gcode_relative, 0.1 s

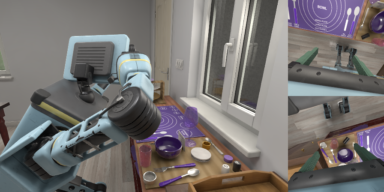R 360 -64 271, 0 0 -100, 0 100 0, 110. L 355 245 306, 0 0 -100, 0 -100 0, 110. Base. Camera 341 -698 524, 10 95 -29, 99 -11 -1

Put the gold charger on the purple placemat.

M100 (base) -1.1 7.4 0.1
